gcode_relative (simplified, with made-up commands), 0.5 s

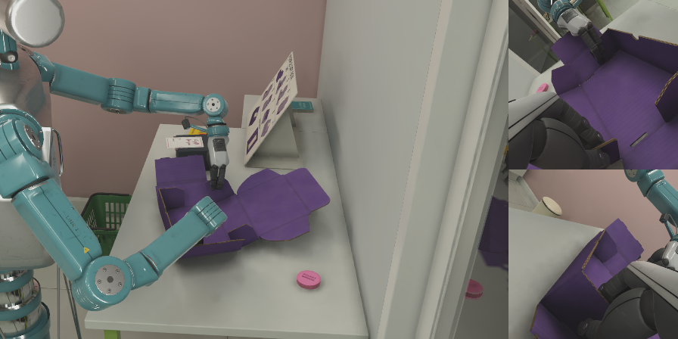R 459 -118 33, 11 17 -98, 3 98 18, 0, tips 16 42 123, 22 53 124, 6 53 125. L 567 122 62, -4 4 -100, 1 100 4, 0, tips 16 -41 124, 22 -52 126, 8 -54 124. Base. Camera 172 -1347 933, 29 83 -47, 95 -30 5

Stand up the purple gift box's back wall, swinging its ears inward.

T2 G91 G1 X-22.1 Y-1.8 Z-5.0 A-0.3 B-20.9 C-0.6 S0.0
